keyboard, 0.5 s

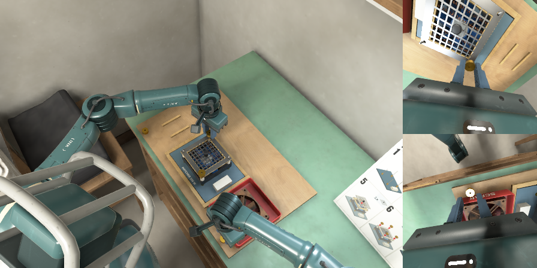R 37 980 284, 0 100 0, -57 0 82, 31. L 1 943 612, 1 100 0, -75 1 66, 22. Base. Camera 1854, -2 84 54, 100 3 0

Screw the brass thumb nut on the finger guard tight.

L> e13 z15
